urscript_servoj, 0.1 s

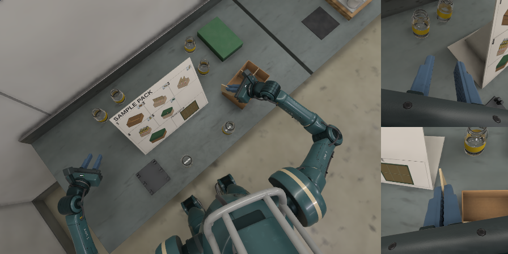R joints 23 61 -19 111 -111 61 -3, 518 -301 171, 60 36 -71, 51 -86 0, 2. L joints 14 61 -3 105 -96 57 -22, 526 348 207, 66 -46 -59, -57 -82 1, 30. Torso joints 460. Base. Camera 270 49 1121, 18 -11 -98, -50 -87 0
servoj([0.3945, 1.0700, -0.3240, 1.9371, -1.9320, 1.0568, -0.0537]) # right
rq_move(250) # right
servoj([0.2399, 1.0664, -0.0442, 1.8244, -1.6698, 0.9999, -0.3920]) # left
rq_move(185) # left
set_torso([0.460])
set_base([0.000, 0.000, 0.0000])

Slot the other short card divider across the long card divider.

servoj([0.3803, 1.1011, -0.2954, 1.8396, -1.9308, 1.0297, -0.0583]) # right
rq_move(255) # right
set_base([0.000, 0.000, 0.0001])
